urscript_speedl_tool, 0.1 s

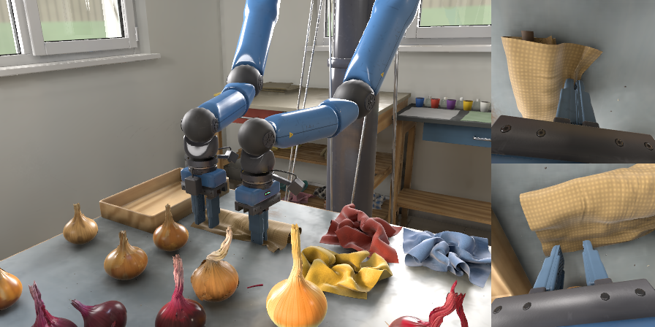R -104 425 897, 1 100 0, 83 -1 -56, 30. L 14 438 830, 0 100 0, -64 0 -77, 2. Base. Camera 452, -1 31 95, 100 3 0

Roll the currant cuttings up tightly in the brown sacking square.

speedl(in_tool([0.002, 0.001, 0.030, 0.00, 0.00, 0.00]), a=5) # right
rq_move(174) # right
speedl(in_tool([0.000, 0.000, 0.000, 0.00, 0.00, 0.00]), a=5) # left
rq_move(247) # left
set_base([0.000, 0.000, 0.00])
